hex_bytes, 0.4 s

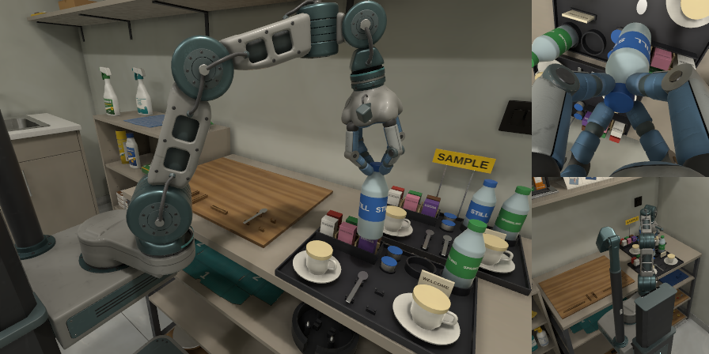R 236 189 532, 28 96 1, -34 9 94, 23, tips 0 -21 157, 21 0 157, 0 21 157, -23 0 157. Base. Camera 1319, 1 39 92, 100 -3 0

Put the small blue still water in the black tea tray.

4B75BAA46806808A0DF33800800800800800800800800800800800800800800800
